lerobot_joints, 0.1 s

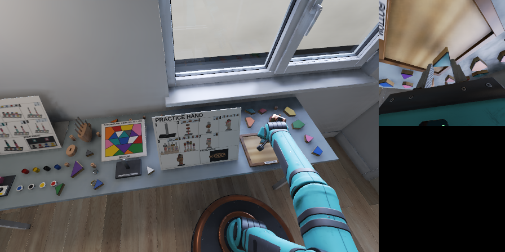R joints 39 -17 136 -14 37 29, 399 -319 54, 23 -37 -90, 85 52 0, 42. Camera 140 298 898, 51 -26 -82, -45 -89 1
{"j1.pos": 39.3, "j2.pos": -17.1, "j3.pos": 136.0, "j4.pos": -14.0, "j5.pos": 37.2, "j6.pos": 28.6, "grip.pos": 38}

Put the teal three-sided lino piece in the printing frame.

{"j1.pos": 39.3, "j2.pos": -17.1, "j3.pos": 136.1, "j4.pos": -14.0, "j5.pos": 37.0, "j6.pos": 28.6, "grip.pos": 36}
